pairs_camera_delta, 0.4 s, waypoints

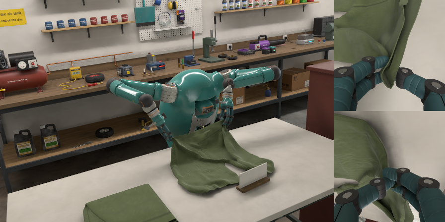R 17 143 1593, 53 83 19, -31 -2 95, 0, tips 0 -1 142, 12 -1 143, -12 7 147. L 328 72 1730, -13 97 -18, -45 11 89, 0, tips 0 4 141, 12 -8 144, -12 -7 144. Base. Camera 781, -8 -94 -33

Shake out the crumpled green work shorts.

R: position x=-17 y=+40 z=+60 rotation rx=+6.6 ry=-2.9 rz=+3.1 thumb thumb_x=+0 thumb_y=+21 thumb_z=-14 index index_x=+0 index_y=-14 index_z=-8 middle middle_x=+0 middle_y=-25 middle_z=-14 | L: position x=-16 y=+39 z=+61 rotation rx=+6.5 ry=-0.1 rz=+3.9 thumb thumb_x=+0 thumb_y=-19 thumb_z=-12 index index_x=+0 index_y=+17 index_z=-9 middle middle_x=+0 middle_y=+17 middle_z=-9 | base forward=+0 left=+0 turn_left=+0.0
